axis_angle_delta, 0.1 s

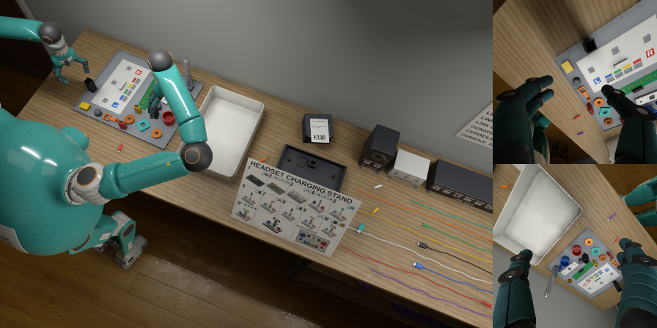R 420 -239 349, 0 -2 -100, -82 58 -1, 126, tips 0 -75 146, 12 74 147, -12 74 147. L 392 235 206, 0 0 -100, 89 -46 0, 73, tips 0 50 146, 12 -40 147, -12 -40 147. Base. Camera -106 -793 1492, 38 17 -91, 52 -85 6

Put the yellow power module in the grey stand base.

right position: 0.0 0.0 0.0; thumb: 0.0 0.0 0.0; index: 0.0 0.0 0.0; middle: 0.0 0.0 0.0
left position: -0.9 0.0 -3.9; rotation: -0.03 0.00 -1.00 17.5; gripper: 5.9; thumb: 0.0 -0.9 0.0; index: 0.0 0.5 0.0; middle: 0.0 0.5 0.0
